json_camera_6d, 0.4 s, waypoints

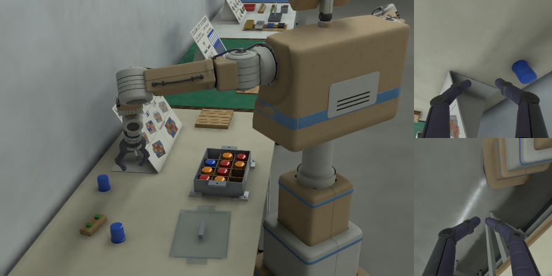R 518 -62 1891, 3 89 46, -95 17 -26, 8, tips 0 -13 146, 0 12 146. L -266 98 1679, -11 67 73, -92 22 -34, 44, tips 0 31 146, 0 -30 147. Base. Camera 933, -4 -89 -46
{"right": {"position": [0.518, -0.062, 1.891], "rotation": [0.306, 0.428, -0.850, -0.951, 0.167, -0.259], "gripper": 0.008, "thumb": [0.000, -0.013, 0.146], "index": [0.000, 0.012, 0.146]}, "left": {"position": [-0.266, 0.098, 1.679], "rotation": [0.386, 0.709, -0.590, -0.916, 0.216, -0.339], "gripper": 0.044, "thumb": [0.000, 0.031, 0.146], "index": [0.000, -0.030, 0.147]}, "base": [0.000, 0.000, 0.000]}

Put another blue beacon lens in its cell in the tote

{"right": {"position": [0.518, -0.062, 1.891], "rotation": [0.306, 0.427, -0.851, -0.951, 0.167, -0.259], "gripper": 0.008, "thumb": [0.000, -0.013, 0.146], "index": [0.000, 0.012, 0.147]}, "left": {"position": [-0.377, 0.116, 1.665], "rotation": [0.313, 0.751, -0.581, -0.945, 0.185, -0.270], "gripper": 0.044, "thumb": [0.000, 0.031, 0.146], "index": [0.000, -0.030, 0.147]}, "base": [0.000, 0.000, 0.000]}
